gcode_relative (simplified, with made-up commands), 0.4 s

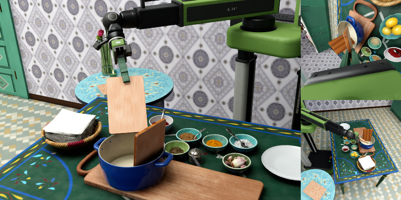R 728 -167 289, 36 61 -70, -46 -53 -71, 9. Camera 1572 763 800, -65 -63 -43, -67 74 -5

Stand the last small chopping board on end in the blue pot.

G91 G1 X8.6 Y8.4 Z-1.3 A-0.2 B0.6 C0.9 S0.0
